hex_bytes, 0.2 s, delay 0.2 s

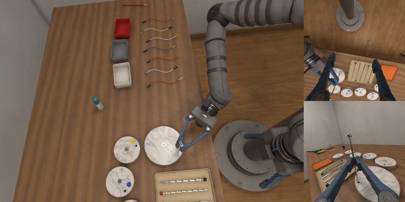R 54 697 144, -65 2 -76, -76 0 65, 4. L 269 603 84, 0 100 0, 10 0 -99, 124. Camera 814, -6 90 42, 100 7 0

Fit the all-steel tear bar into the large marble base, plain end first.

7D48087F7800800800FFF800800800800800800000
